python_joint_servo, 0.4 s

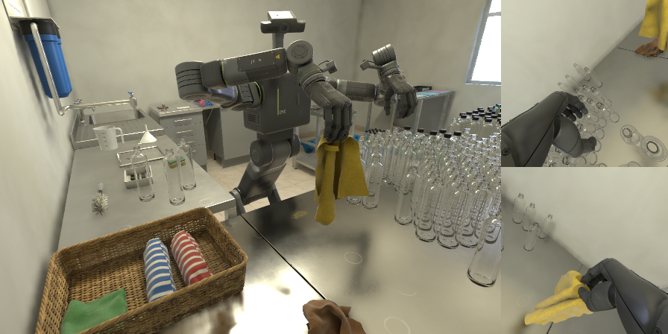R joints 117 56 -100 105 74 -71 53, 527 -261 411, 9 0 -100, 100 -2 9, 0, tips 18 47 121, 22 60 126, 4 52 123, -12 50 122, -27 53 109. L joints 75 48 -46 120 68 -99 44, 437 184 393, 0 0 -100, -97 26 0, 46, tips 15 -16 124, 21 -78 125, 4 -78 125, -13 -78 122, -27 -80 110. Torso joints 362. Base. Camera 947 -806 604, -77 51 -38, 57 82 -4
right.servo_j([2.039, 0.979, -1.747, 1.827, 1.298, -1.236, 0.926])
right.gripper.move(0.000)
right.move_thumb(0.018, 0.047, 0.121)
right.move_index(0.022, 0.060, 0.126)
right.move_middle(0.004, 0.052, 0.123)
right.move_ring(-0.012, 0.050, 0.122)
right.move_little(-0.027, 0.053, 0.109)
left.servo_j([1.318, 0.831, -0.795, 2.093, 1.189, -1.734, 0.770])
left.gripper.move(0.046)
left.move_thumb(0.015, -0.016, 0.124)
left.move_index(0.021, -0.078, 0.125)
left.move_middle(0.004, -0.078, 0.125)
left.move_ring(-0.013, -0.078, 0.122)
left.move_little(-0.027, -0.080, 0.110)
torso.move(0.362)
base.move(0.000, 0.000, 0.000)

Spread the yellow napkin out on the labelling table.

right.servo_j([2.171, 0.845, -1.692, 1.749, 1.401, -1.372, 0.962])
right.move_thumb(0.019, 0.066, 0.111)
right.move_index(0.019, 0.040, 0.118)
right.move_middle(0.004, 0.048, 0.121)
